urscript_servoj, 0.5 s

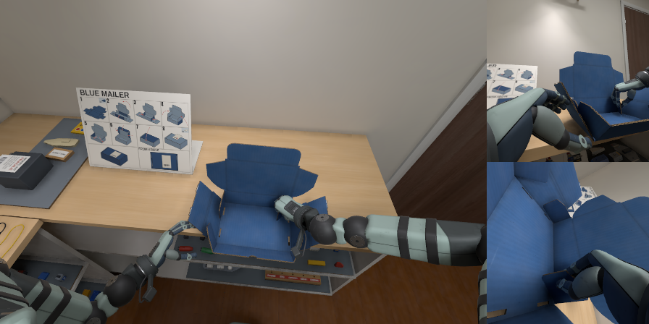R joints 81 43 60 112 -2 35 -110, 499 -76 864, 38 1 -92, 60 76 26, 0, tips 13 33 103, 17 42 105, 4 44 104, -11 46 101. L joints 52 63 43 112 -73 -7 -80, 367 177 887, 37 -82 -43, -85 -12 -51, 66, tips 13 0 104, 17 -79 105, 4 -78 105, -10 -79 102. Torso joints 781. Base. Head 6 49. Camera 131 10 1512, 66 7 -75, 11 -99 0
servoj([1.4074, 0.7560, 1.0497, 1.9555, -0.0268, 0.6131, -1.9200]) # right
rq_move(255) # right
set_thumb([0.013, 0.033, 0.103]) # right
set_index([0.017, 0.042, 0.105]) # right
set_middle([0.004, 0.044, 0.104]) # right
set_ring([-0.011, 0.046, 0.101]) # right
servoj([0.9008, 1.1040, 0.7478, 1.9528, -1.2684, -0.1225, -1.3999]) # left
rq_move(47) # left
set_thumb([0.013, 0.000, 0.104]) # left
set_index([0.017, -0.079, 0.105]) # left
set_middle([0.004, -0.078, 0.105]) # left
set_ring([-0.010, -0.079, 0.102]) # left
set_torso([0.781])
set_base([0.000, 0.000, 0.0000])
set_head([0.1054, 0.8467])

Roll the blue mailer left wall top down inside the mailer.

servoj([1.3965, 0.7540, 1.0462, 1.9480, -0.0403, 0.6059, -1.9241]) # right
set_thumb([0.027, 0.061, 0.087]) # right
set_index([0.015, 0.022, 0.095]) # right
set_middle([0.004, 0.037, 0.101]) # right
set_ring([-0.011, 0.042, 0.099]) # right
servoj([0.5616, 0.8898, 1.0366, 2.0384, -1.4655, 0.0280, -1.9505]) # left
set_thumb([0.012, 0.000, 0.104]) # left
set_index([0.018, -0.078, 0.106]) # left
set_base([0.000, 0.000, -0.0003])
